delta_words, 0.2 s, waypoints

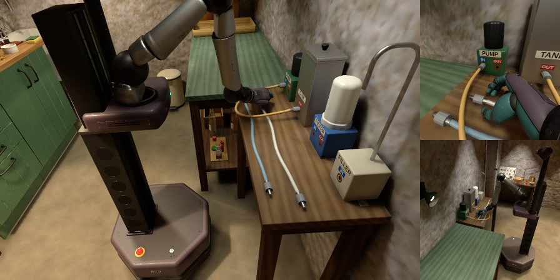R 190 582 1013, 11 75 65, 98 -19 5, 35, tips 15 22 124, 24 71 126, 6 72 125, -10 40 66, -22 39 60. Base. Camera 1402, -4 62 78, 100 7 0

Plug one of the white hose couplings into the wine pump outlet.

R left 1 down 3 away 22 tipaway 0 open 1t501500500i500501500m500500500r500500500l500500499 B500500500
